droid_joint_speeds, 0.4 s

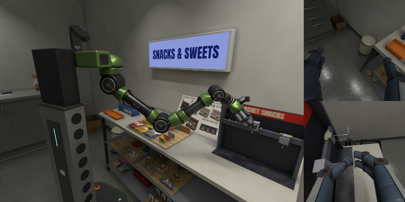R joints 74 47 84 11 -72 109, 249 -967 275, -26 -71 -66, -94 34 0, 0, tips 0 -8 144, 12 5 146, -12 6 145. L joints 75 -9 142 71 -108 64, 340 498 161, 71 41 -57, 50 -87 0, 126, tips 0 75 145, 12 -74 147, -12 -74 147. Torso joints 517. Base. Camera -598 -844 591, 85 45 -26, 47 -88 -1

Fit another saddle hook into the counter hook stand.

[-0.01, 0.00, 0.01, -0.01, -0.01, 0.01, 1.00, 0.000, 0.000, 0.000, 0.000, 0.000, 0.000, 0.000, 0.000, 0.000, 0.00, 0.00, 0.00, 0.00, 0.00, 0.00, 0.00, 0.000, 0.000, 0.000, 0.000, 0.000, 0.000, 0.000, 0.000, 0.000, 0.000, 0.000, 0.000, 0.000]
